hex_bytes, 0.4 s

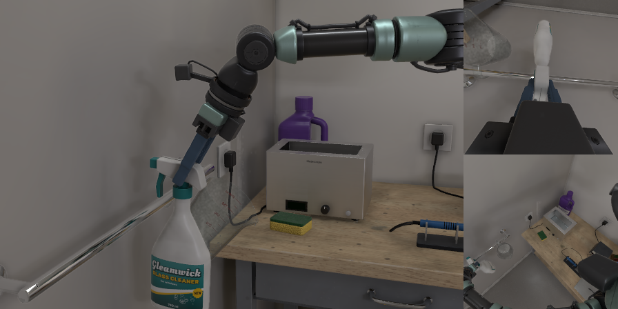R -82 258 909, -48 86 18, -34 0 -94, 24. Camera 549, 0 24 97, 100 2 0

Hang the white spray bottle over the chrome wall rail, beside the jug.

7417FF9087E47CB816FFF
